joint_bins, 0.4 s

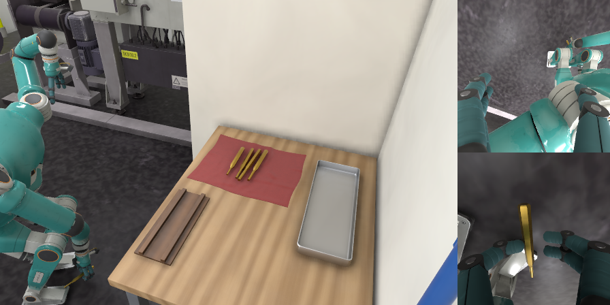R joints 79 4 -132 54 -119 40 -25, 198 -56 98, -13 -13 -98, 65 -76 2, 26, tips 0 -22 129, 12 21 131, -12 21 130. L joints 120 141 -26 137 -24 115 -41, 197 328 886, -11 -1 -99, 0 -100 1, 126, tips 0 75 145, 12 -74 147, -12 -74 147. Torso joints 170. Base. Camera 746 -1112 1583, 12 79 -60, 99 -14 1

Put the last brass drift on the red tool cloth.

132 143 124 146 94 117 157 53 128 128 128 128 128 128 128 128 128 128 128 128 128 128 128 128 255 128 128 128 128 128 128 128 128 128 128 128 128 128
